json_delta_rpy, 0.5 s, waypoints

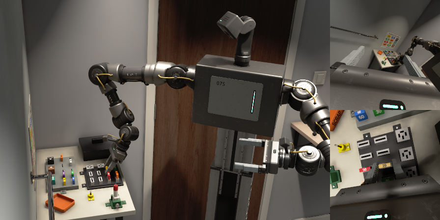R 203 -551 49, 30 -41 -86, -81 -58 -1, 40. L 524 95 452, 6 -100 -7, -97 -8 23, 110. Base. Camera 1714 219 1108, -87 -28 -40, -33 94 5

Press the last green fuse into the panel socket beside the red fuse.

{"right": {"position": {"x": 13.2, "y": -20.8, "z": 35.4}, "rotation": {"roll": -1.2, "pitch": -0.4, "yaw": 0.0}}, "left": {"position": {"x": 0.4, "y": -0.3, "z": -0.5}}, "base": {"forward": -0.1, "left": 0.0, "turn_left": 0.0}}
